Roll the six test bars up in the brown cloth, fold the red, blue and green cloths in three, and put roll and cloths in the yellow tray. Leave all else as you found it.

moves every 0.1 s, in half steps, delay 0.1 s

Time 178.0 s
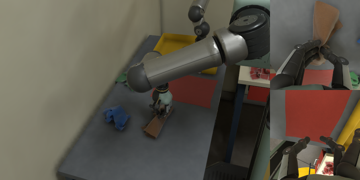C538 R570717566500600499505501600027t500477645i523603629m500521646r477603629e594611627 L515733498500600500408500540000t500522642i523508643m500504645r477508642e495632434

hold
hold
hold
R495500495498508500500t500498500m500502500
R489502492496516499500t500495500m500506500
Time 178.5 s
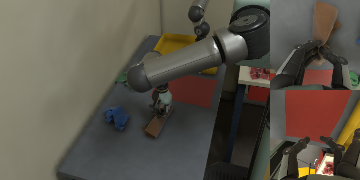C538 R569717566500600499508501600027t500476645i523603629m500522646r477603629e594611627 L515733498500600500408500540000t500521642i523508643m500503645r477508642e495632434

R482502487494524499500t500491500m500509500 Lt500493498
R478502484492530499500t500489500m500511500
R476502484492534499500t500488500m500512500
R476502484492534499500t500487500m500512500
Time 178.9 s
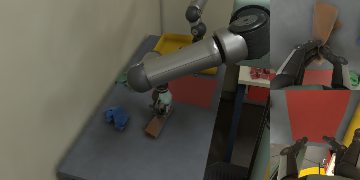C538 R565718563500600494529506596048t500467645i523603629m500533646r477603629e593611627 L515733498500600500408500540000t500520642i523508643m500503645r477508642e495632434

R476504484490534498500t500487500m500512500
R476504484490534498500t500487500m500512500
R478502486492534499500t500487500m500512500
R476502484492536499500t500489500m500510500e492500499
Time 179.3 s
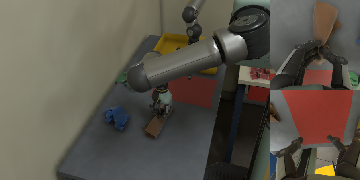C538 R559719560499599487552511585076t500453645i523603629m500547647r477603629e592613626 L515733498500600500408500540000t500520642i523508643m500503645r477508642e495632434

R476502484492534499500
R476502484490534498500
R476504484490534498500
R476504484492534501500
